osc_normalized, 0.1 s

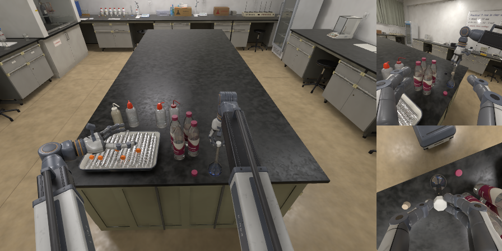R 668 -165 238, 2 2 -100, 31 95 3, 19, tips 0 -19 146, 12 17 147, -12 18 147. L 588 234 369, 54 -83 -15, -83 -55 9, 110, tips 0 64 146, 12 -63 147, -12 -63 147. Camera 46 -1 863, 77 -2 -64, -2 -100 0

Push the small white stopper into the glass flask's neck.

[0.000, 0.000, 0.000, 0.000, 0.000, 0.000, 0.61, 0.000, -0.012, -0.004, 0.000, 0.010, 0.001, 0.000, 0.010, 0.001, 0.063, -0.063, -0.083, 0.058, 0.051, 0.069, -0.48, 0.000, -0.010, -0.001, 0.000, 0.020, -0.001, 0.000, 0.020, -0.001]
